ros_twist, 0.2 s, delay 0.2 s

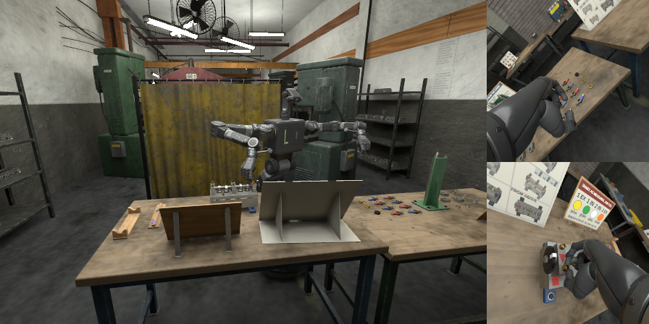R 283 -513 138, 1 0 -100, 57 -82 0, 0, tips 12 37 106, 23 56 108, 7 45 70, -10 41 62, -22 41 56. L 411 359 205, 5 -4 -100, -77 63 -7, 12, tips 17 -28 107, 18 -66 108, 6 -43 74, -10 -40 66, -22 -39 60. Base. Camera 1312 -1233 590, -81 53 -26, 55 84 -1

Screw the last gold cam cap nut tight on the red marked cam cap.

right_twist: {linear: {x: 0.000, y: 0.000, z: 0.000}, angular: {x: 0.00, y: 0.00, z: 0.00}}
right_gripper: {position: 0.000}
right_thumb: {thumb_x: 0.006, thumb_y: 0.001, thumb_z: -0.002}
right_index: {index_x: 0.000, index_y: 0.000, index_z: 0.000}
right_middle: {middle_x: 0.000, middle_y: 0.000, middle_z: 0.000}
right_ring: {ring_x: 0.000, ring_y: 0.000, ring_z: 0.000}
right_little: {little_x: 0.000, little_y: 0.000, little_z: 0.000}
left_twist: {linear: {x: 0.000, y: 0.000, z: 0.000}, angular: {x: 0.00, y: 0.00, z: 0.00}}
left_gripper: {position: 0.012}
left_thumb: {thumb_x: 0.000, thumb_y: 0.000, thumb_z: 0.000}
left_index: {index_x: 0.000, index_y: 0.000, index_z: 0.000}
left_middle: {middle_x: 0.000, middle_y: 0.000, middle_z: 0.000}
left_ring: {ring_x: 0.000, ring_y: 0.000, ring_z: 0.000}
left_little: {little_x: 0.000, little_y: 0.000, little_z: 0.000}
cmd_vel: {linear: {x: 0.000, y: 0.000}, angular: {z: 0.00}}
